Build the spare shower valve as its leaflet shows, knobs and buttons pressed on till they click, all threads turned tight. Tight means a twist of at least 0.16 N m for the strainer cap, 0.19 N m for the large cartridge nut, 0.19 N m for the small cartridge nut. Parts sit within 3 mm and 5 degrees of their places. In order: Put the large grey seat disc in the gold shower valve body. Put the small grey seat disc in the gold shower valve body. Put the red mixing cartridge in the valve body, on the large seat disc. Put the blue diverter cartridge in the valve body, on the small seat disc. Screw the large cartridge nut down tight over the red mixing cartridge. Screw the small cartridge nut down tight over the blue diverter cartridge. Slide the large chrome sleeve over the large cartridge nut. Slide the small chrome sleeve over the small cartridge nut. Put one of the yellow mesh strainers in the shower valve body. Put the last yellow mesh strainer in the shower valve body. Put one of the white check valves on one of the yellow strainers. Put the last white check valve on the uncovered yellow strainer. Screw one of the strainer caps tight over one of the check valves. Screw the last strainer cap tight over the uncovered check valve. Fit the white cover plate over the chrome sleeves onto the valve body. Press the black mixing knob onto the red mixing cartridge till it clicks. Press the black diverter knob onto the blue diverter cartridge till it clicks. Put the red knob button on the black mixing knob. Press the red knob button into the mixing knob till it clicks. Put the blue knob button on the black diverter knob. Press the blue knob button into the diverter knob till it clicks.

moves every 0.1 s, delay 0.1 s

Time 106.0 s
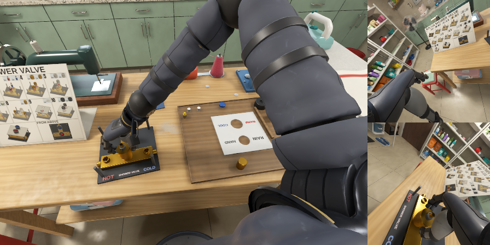C550 R448632329500600500400500494049t515514624i524578625m506578625r490540566l479539560e527526339 L370575227500600500565500424096t515512623i521394624m504394625r487393622l472396602e394585154 E470550

R503500500499492500500t500501500e529535517
R503500501499491499500
R501500500500491500500
R499500499500492500500
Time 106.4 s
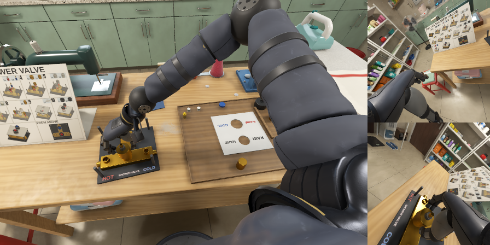C550 R448632329500600500402500482049t515514624i524578625m506578625r490540566l479539560e536538345 L370575227500600500565500424096t515512623i521394624m504394625r487393622l472396602e394585154 E470550

R500500499500492500500
R501500500500492500500e509520504
R500500501500489500500e509526504
R500500500500478500500e509543504
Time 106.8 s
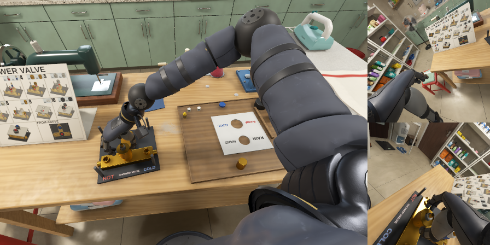C550 R448632329500600500404500471049t515515624i524578625m506578625r490540566l479539560e540546347 L370575227500600500565500424096t515512623i521394624m504394625r487393622l472396602e395585154 E470550

R500500499500468500500e504554501
R501501501500461500500
R501500501500455500500
R500499500500451500500
